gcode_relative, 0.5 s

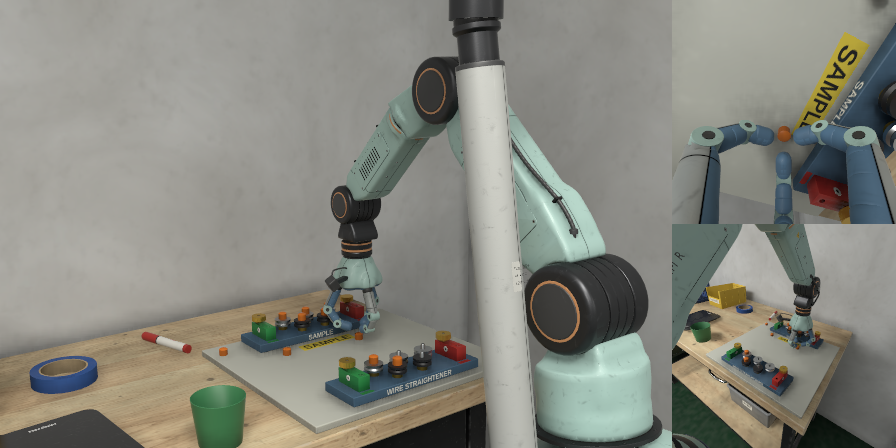R 502 -24 32, -1 0 -100, 99 -14 -1, 25, tips 0 -20 132, 17 10 133, -18 10 132. Base. Camera -599 803 509, 80 -57 -19, -58 -81 -2

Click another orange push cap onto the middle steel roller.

G91 G1 X0.2 Y-0.1 Z-12.4 A0.0 B0.0 C0.0 S24.5
